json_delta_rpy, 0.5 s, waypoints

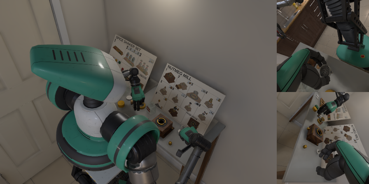R 352 -229 1034, 30 -1 -96, 32 94 9, 27, tips 15 26 124, 24 68 126, 6 68 125, -10 40 66, -21 39 60. L 386 180 968, 2 1 -100, 54 84 2, 33, tips 15 -22 124, 23 -70 125, 6 -71 125, -10 -40 58, -21 -40 53. Base. Camera -301 -532 2051, 51 51 -70, 70 -71 -1

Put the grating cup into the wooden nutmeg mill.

{"right": {"position": {"x": 0.4, "y": -0.5, "z": -0.4}, "index": {"index_x": 0.0, "index_y": 0.1, "index_z": 0.0}, "middle": {"middle_x": 0.0, "middle_y": 0.2, "middle_z": 0.1}, "ring": {"ring_x": 0.0, "ring_y": 0.1, "ring_z": 0.1}, "little": {"little_x": 0.4, "little_y": 0.8, "little_z": -0.4}}, "left": {"position": {"x": 21.6, "y": -120.8, "z": 39.5}, "rotation": {"roll": 0.2, "pitch": 0.5, "yaw": -24.6}, "grip": 0.20, "thumb": {"thumb_x": 1.5, "thumb_y": -21.5, "thumb_z": -5.2}, "index": {"index_x": -1.5, "index_y": 11.3, "index_z": -2.7}, "middle": {"middle_x": -0.4, "middle_y": 10.4, "middle_z": -3.8}, "ring": {"ring_x": -0.9, "ring_y": -1.7, "ring_z": -2.4}, "little": {"little_x": -0.2, "little_y": -1.8, "little_z": -1.9}}, "base": {"forward": 0.0, "left": 0.1, "turn_left": 0.0}}
